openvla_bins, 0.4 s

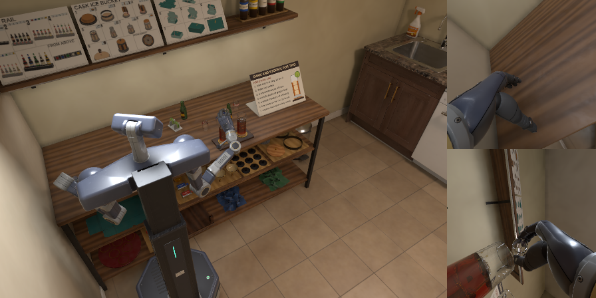R 7 -213 1889, 8 -67 74, -57 -64 -51, 26, tips 15 25 124, 24 67 125, 6 66 125, -10 43 56, -22 42 51. L -770 230 1672, 6 73 68, 45 59 -67, 96, tips 15 12 123, 21 -106 124, 4 -106 125, -13 -107 122, -28 -104 102. Base. Camera 1328, -3 -74 -67

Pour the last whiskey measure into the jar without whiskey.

128 127 129 116 124 131 30 129 129 128 128 128 128 128 128 128 128 128 128 128 128 128 128 128 128 128 128 128 255 128 128 128 128 128 128 128 128 128 128 128 128 128 128 128 128 128 128
